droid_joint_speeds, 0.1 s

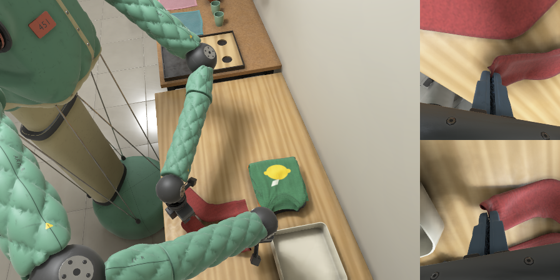R joints 73 41 -113 81 84 -61 -66, 768 -324 70, -13 -4 -99, -93 -33 14, 3. L joints 49 2 -96 88 42 -79 147, 534 -287 70, 12 -8 -99, 81 -57 14, 3. Torso joints 931. Base. Camera 761 -579 1073, -18 53 -83, 97 23 -6

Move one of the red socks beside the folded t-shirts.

[0.05, 0.05, 0.01, 0.11, -0.02, -0.05, 0.05, 0.97, 0.01, 0.01, 0.04, 0.09, 0.00, -0.09, 0.07, 0.97, 0.001, 0.000, 0.000, 0.00]
